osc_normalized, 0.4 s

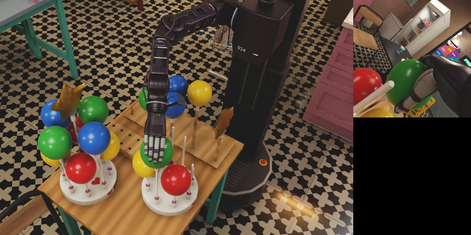R 732 -15 351, 34 12 -93, 74 58 34, 81, tips 13 -14 102, 18 95 100, 3 92 105, -10 90 102, -24 87 86. Base. Camera 1254 356 1204, -58 -35 -74, -55 83 4

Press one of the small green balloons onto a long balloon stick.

[0.001, -0.005, -0.035, -0.002, -0.006, 0.000, -0.98, 0.000, 0.000, 0.000, 0.000, 0.000, 0.000, 0.000, 0.000, 0.000, 0.000, 0.000, 0.000, 0.000, 0.000, 0.000, 0.000, 0.000, 0.000]
